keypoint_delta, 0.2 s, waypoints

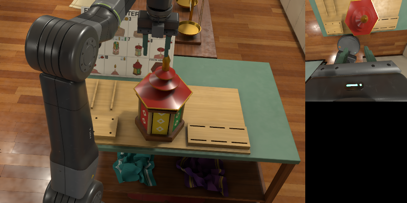R 44 603 811, 0 100 -1, 100 0 -4, 50. Base. Camera 1039, 4 71 71, 100 -6 0

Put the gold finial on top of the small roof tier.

done
